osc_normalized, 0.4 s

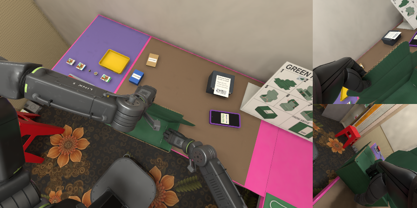R 496 -14 846, 22 17 -96, -31 95 9, 50, tips 12 8 104, 17 71 105, 3 70 105, -10 71 102, -24 71 92. L 517 143 1053, 3 1 -100, -96 -29 -3, 0, tips 13 -31 104, 18 -42 105, 4 -42 104, -11 -42 102, -23 -41 92. Base. Camera 390 22 1556, 26 18 -95, 64 -77 2

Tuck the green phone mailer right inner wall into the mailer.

[0.001, 0.004, -0.071, -0.037, -0.014, -0.009, -0.20, 0.000, 0.000, 0.000, 0.001, -0.007, -0.001, 0.000, 0.000, 0.000, 0.000, 0.000, 0.000, 0.000, 0.000, 0.000, 0.000, 0.000, 0.000, 0.000, 0.000, 0.000, 1.00, 0.000, 0.000, 0.000, -0.004, -0.008, 0.006, 0.000, 0.000, 0.000, 0.000, 0.000, 0.000, 0.000, 0.000, 0.000, 0.000, 0.000, 0.000]
